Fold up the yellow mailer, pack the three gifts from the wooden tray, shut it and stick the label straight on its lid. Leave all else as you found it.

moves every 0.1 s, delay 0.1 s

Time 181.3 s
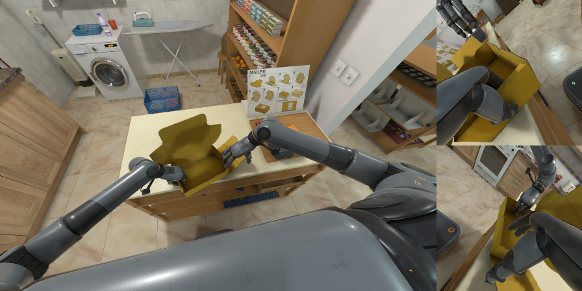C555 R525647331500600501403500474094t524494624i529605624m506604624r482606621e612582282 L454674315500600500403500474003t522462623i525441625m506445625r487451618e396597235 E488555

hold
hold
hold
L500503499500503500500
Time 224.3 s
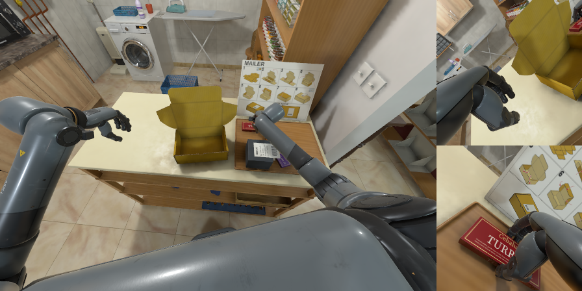C555 R556653392500600500504500600052t516510624i526578625m506578624r485579621e589604283 L417597331502600508479508403026t516475624i525432625m506432624r485431621e393595228 E488555

R500486500
R500472500
R499460499
R499453497500499499500
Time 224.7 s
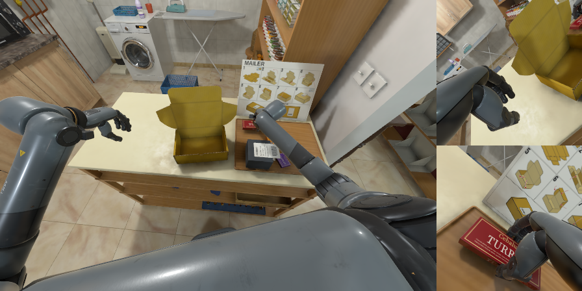C555 R556647391500600500504500600052t516510624i526578625m506578624r485579621e590603283 L417597331502600508479508403026t516475624i525432625m506432624r485431621e392595227 E488555

R497458489500498499500
R493470477499497500500e514496491
R489484465499495500500
R487492456500494500500
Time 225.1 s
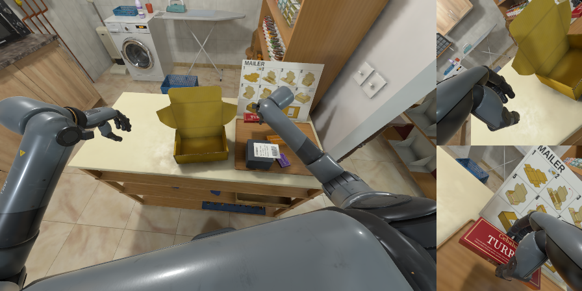C555 R555630386500600500501500600052t516510624i526578625m506578624r485579621e594600282 L417597331502600508479508403026t516475624i525432625m506432624r485431621e393595227 E488555

R485498451500494500500
R482500452499494500500
R475501461499495500500
R466501473499496500500
